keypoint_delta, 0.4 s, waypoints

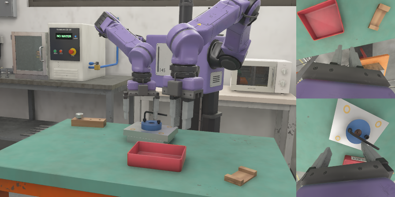R -20 257 1050, 0 100 0, 99 0 16, 94. L 91 207 773, 0 100 0, 78 0 -63, 24. Base. Camera 360, 0 18 98, 100 -2 0

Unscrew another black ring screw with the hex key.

R474500601496500509507499491 L499499502500500499500500499 B500500500
